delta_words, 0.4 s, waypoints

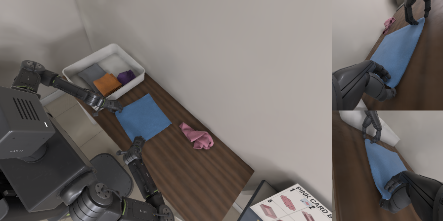R -46 1015 279, 1 100 6, 21 -6 97, 25, tips 13 22 103, 18 59 105, 3 61 105, -11 57 102, -24 59 92. L -195 1015 488, 5 100 6, -99 6 -13, 25, tips 13 -23 104, 18 -60 105, 3 -61 105, -11 -58 102, -23 -59 92. Base. Camera 1828, 11 89 45, 99 -13 0

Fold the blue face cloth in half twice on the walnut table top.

R right 1 down 2 away 3 tipaway 0 close 21t500513498i499490499m500493500r500495500l500495500 L right 4 down 2 away 1 tipright 1 close 20t501488496i500509498m500506499r500504500l500504500 B500499500
